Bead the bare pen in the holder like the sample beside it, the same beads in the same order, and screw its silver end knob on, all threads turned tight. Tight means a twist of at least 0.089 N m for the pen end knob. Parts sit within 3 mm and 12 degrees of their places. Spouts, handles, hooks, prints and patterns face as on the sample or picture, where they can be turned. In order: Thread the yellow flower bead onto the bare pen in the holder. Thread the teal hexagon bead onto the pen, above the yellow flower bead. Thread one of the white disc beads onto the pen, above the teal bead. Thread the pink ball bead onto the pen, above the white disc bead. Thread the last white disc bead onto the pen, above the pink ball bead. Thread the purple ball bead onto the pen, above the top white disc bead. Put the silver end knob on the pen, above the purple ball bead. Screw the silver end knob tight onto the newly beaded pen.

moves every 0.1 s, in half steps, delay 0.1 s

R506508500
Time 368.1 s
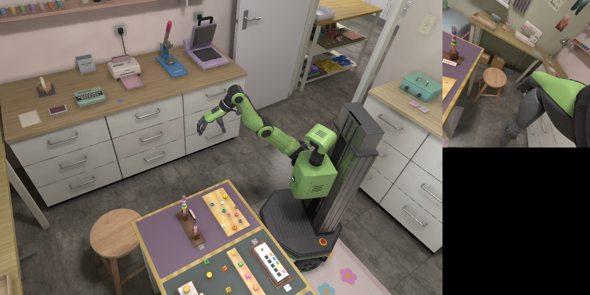C544 R498734518500600499401500483096t515488623i521606624m504606625r487607622e564744538

R501506501500500503500
R496504504500500506500
R485502508498500513500
R474500513496500520500
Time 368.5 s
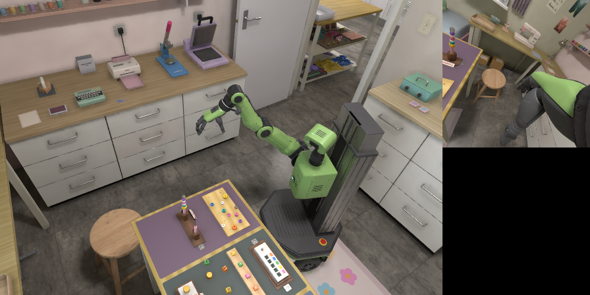C544 R496733519495600498402495483096t515488623i521606624m504606625r487607622e562745539

R468500518495500524500
R470500524496500528500
R477504526496500531500
R485508525496502531500
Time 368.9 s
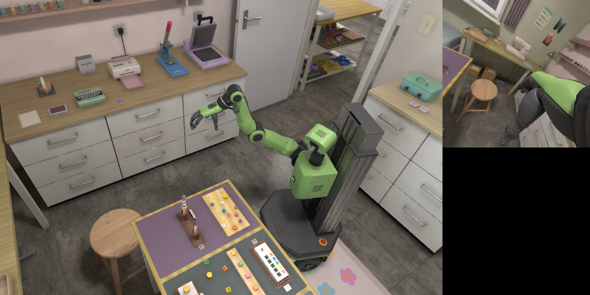C544 R488732525475597494405475483096t515488623i521606624m504606625r487607622e553758541

R491508519496502528500
R494506514497504524500
R495506507499502520500
R499504501499502514500
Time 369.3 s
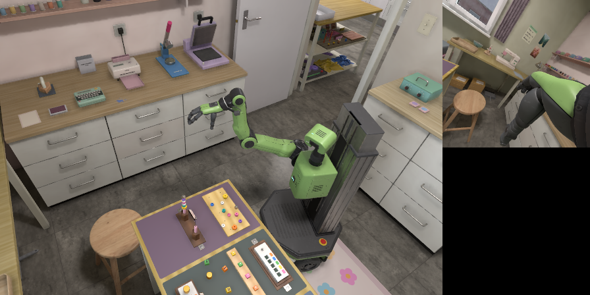C544 R484734531458590492411457485096t515488623i521606624m504606625r487607622e546770543

R502502496500502508500
hold
hold
hold
hold
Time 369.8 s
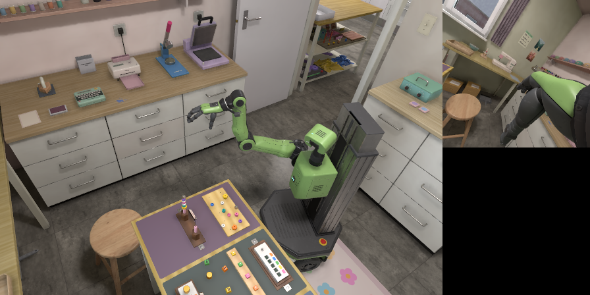C544 R483734532454589492413454486096t515488623i521606624m504606625r487607622e545773544

hold
R505502485
R507502481
R507502481
R507500483501500501500
hold
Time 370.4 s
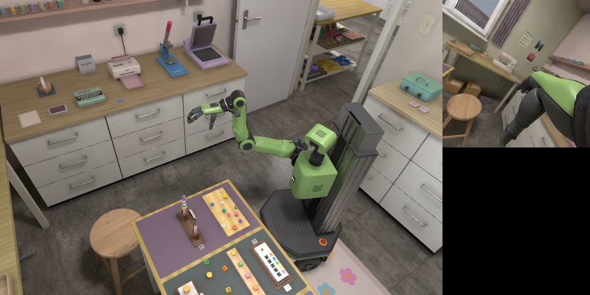C544 R484734530455589491413454485096t515488623i521606624m504606625r487607622e545773543

hold
R505502488
hold
R505502488e499498501
R505502488e496498501
Re494498500
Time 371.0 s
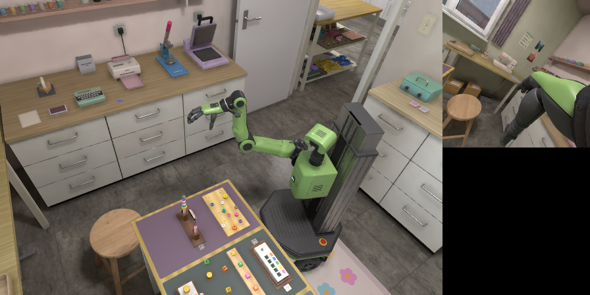C544 R484734530454588491413453485096t515488623i521606624m504606625r487607622e545773543

hold
R505504488e494500500
Re489500499
Re492498500
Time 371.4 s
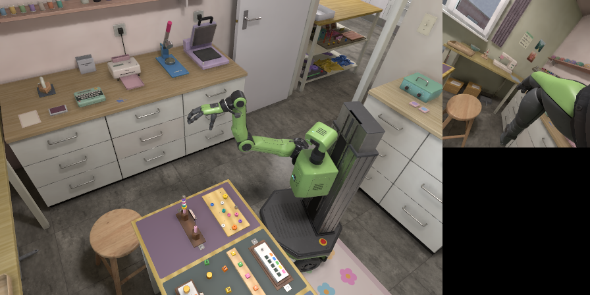C544 R484734530454588491413453485096t515488623i521606624m504606625r487607622e544773543

Re493498501
Re493496501
Re493496501
Re493498501
Re493498501
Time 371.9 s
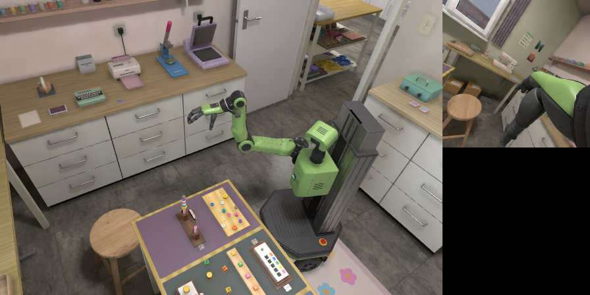C544 R484734530454588491413453485096t515488623i521606624m504606625r487607622e544773543

Re493498501
Re493498501
Re493498501
Re493498501
Re493498501
Re493498501
Re492498500
Re492498500
Re492498500
Re492498500
Re493498501
hold
hold
hold
hold
R505502488
Re499498499
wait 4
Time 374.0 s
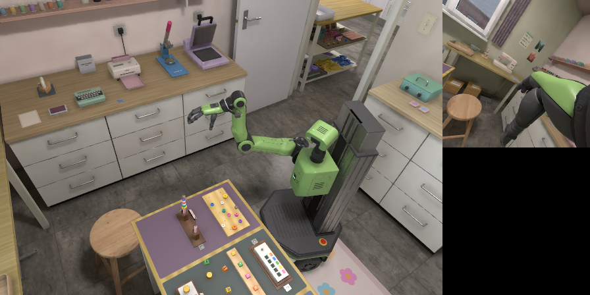C544 R484734530454588491413453485096t515488623i521606624m504606625r487607622e543774543

hold
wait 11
R505502488e496498501
Re493500501
hold
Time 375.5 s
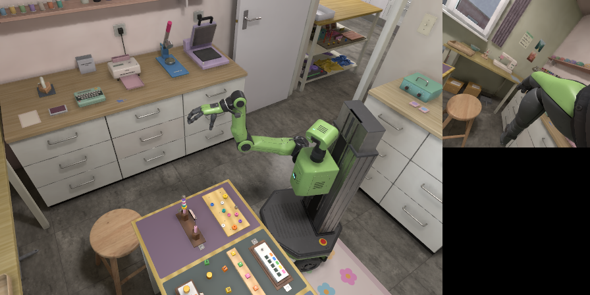C544 R484734530454588491413453485096t515488623i521606624m504606625r487607622e543774543

hold
hold
hold
hold
R505496488e501492501
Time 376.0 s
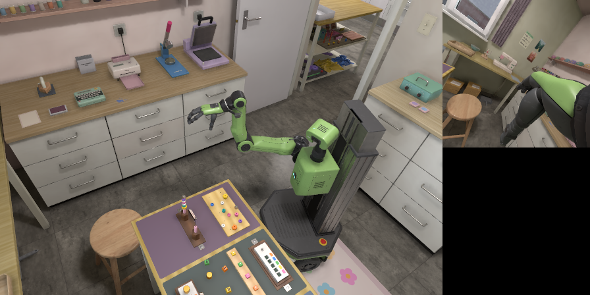C544 R484734530454588491413453485096t515488623i521606624m504606625r487607622e543774543

R505488488e501484501
R505480488e500476500
R505474488e499470501
R505470488e500466500
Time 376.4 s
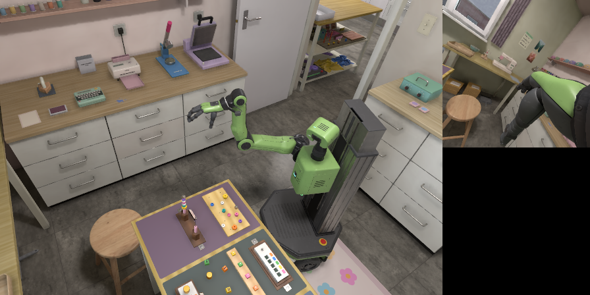C544 R484730531454588491413453485096t515488623i521606624m504606625r487607622e543769543

R505464485e501460501
R505458485e503452500
R506454486e504450502
R505462488e501458501
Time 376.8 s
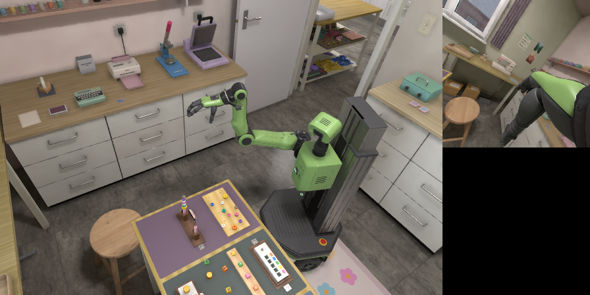C544 R484721530454588491413453485096t515488623i521606624m504606625r487607622e543760543

R505466488e499462501
R505460488e500456503
R505458488e501454501
R506464486e501460501
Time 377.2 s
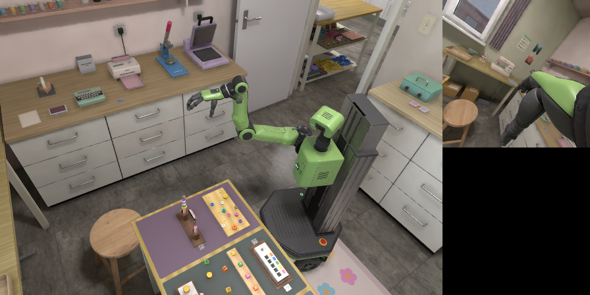C544 R484712531454588491413453485096t515488623i521606624m504606625r487607622e543751543

R505470485e500466500
R504466486e500462500
R505460485e501456501
R506464486e501460501
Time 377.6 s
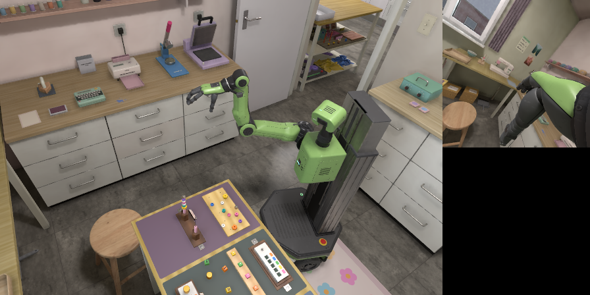C544 R484704531454588491413453485096t515488623i521606624m504606625r487607622e543743543

R506468486e500464503
R505466488e500462503
R504464486e500460503
R505464485e500460500
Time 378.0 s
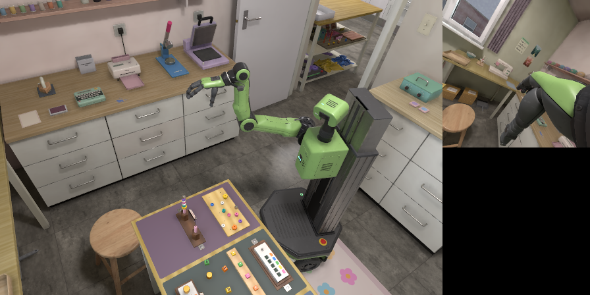C544 R484696531454588491413453485096t515488623i521606624m504606625r487607622e543735543

R505464485e500460500
R506460486e501454501
R506462486e501458501
R506464486e501460501
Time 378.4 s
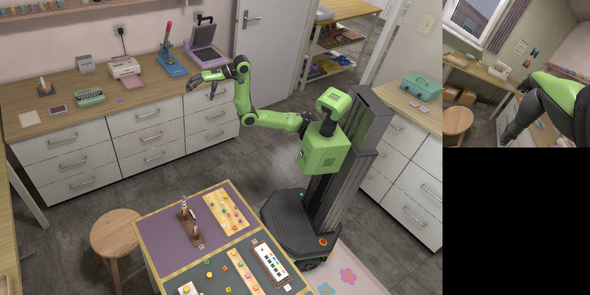C544 R484687531454588491413453485096t515488623i521606624m504606625r487607622e543727543

R505466485e501462501
R505468485e499464501
R505462485e499458501
R505460485e499456501
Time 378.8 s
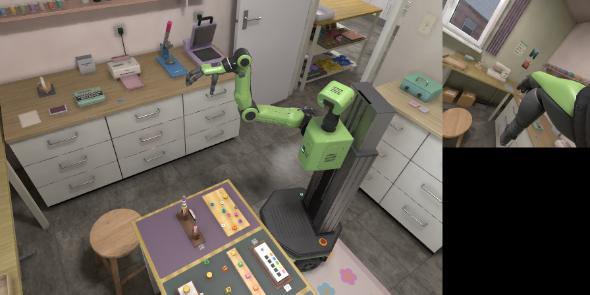C544 R484679531454588491413453485096t515488623i521606624m504606625r487607622e543719543

R508458485e501454501
R508462485e501456501
R505466485e501462501
R505466485e500462503
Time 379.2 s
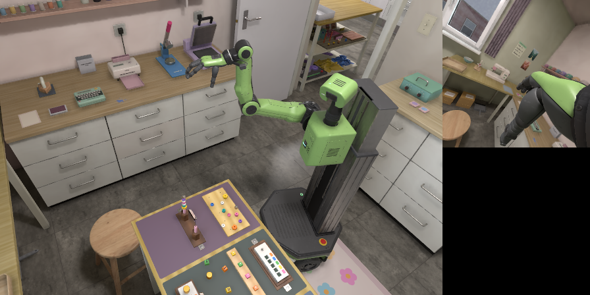C544 R484671531454588491413453485096t515488623i521606624m504606625r487607622e543710543

R505466485e499460501
R507458483e500454503
R507456483e501452501
R508458485e501454501
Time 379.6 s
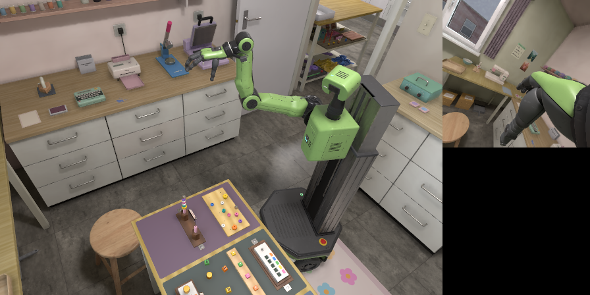C544 R484661531454588491413453485096t515488623i521606624m504606625r487607622e543701543

R505464485e500460503
R505462485e500458503
R505460485e500454503
R508458485e500454503
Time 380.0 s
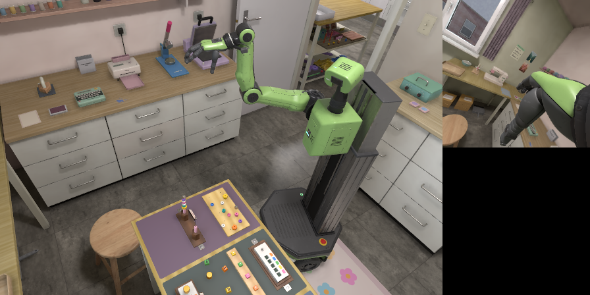C544 R484653531454588491413453485096t515488623i521606624m504606625r487607622e543692543

R507458483e500454503
R507458483e501454501
R507462483e501456501
R507466483e500460503
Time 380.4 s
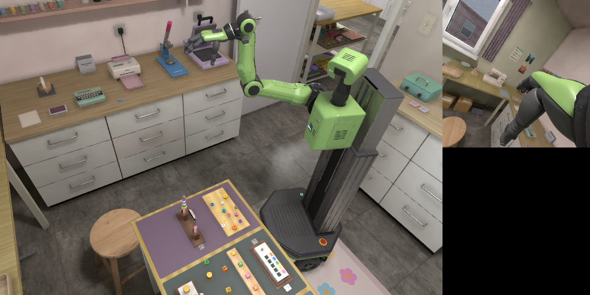C544 R484643531454588491413453485096t515488623i521606624m504606625r487607622e543683543

R507466483e500462503
R507468483e499464501
R507474483e497470503
R507480483e499476501
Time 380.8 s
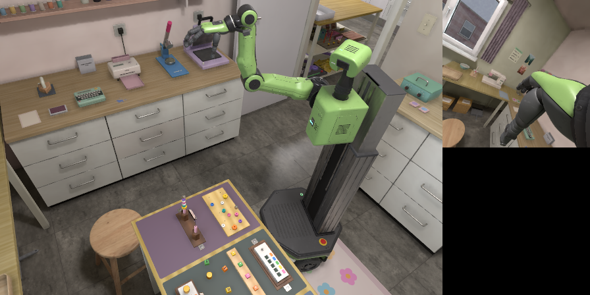C544 R484636531454588491413453485096t515488623i521606624m504606625r487607622e543676543

R507488483e500482500
R507492483
hold
hold
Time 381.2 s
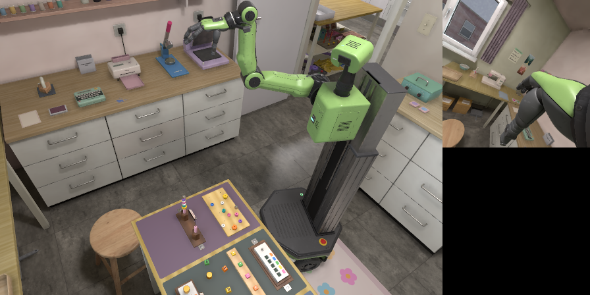C544 R484634531454588491413453485096t515488623i521606624m504606625r487607622e543674543

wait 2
R507496483e500490503
R507486483e500482503
R507476483e500472503
R508468482e500462503
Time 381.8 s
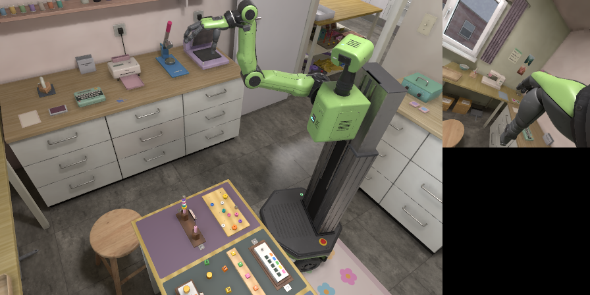C544 R484632531454588491413453485096t515488623i521606624m504606625r487607622e543671543

R507458481e501454501
R507450481e503444503
R507452483e503446503
R507460483e500454503
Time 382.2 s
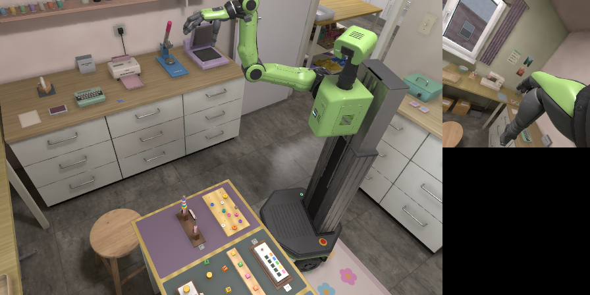C544 R484622531454588491413453485096t515488623i521606624m504606625r487607622e543661543

R507458483e500454503
R507458483e500452503
R508458482e500454503
R507460481e500454503
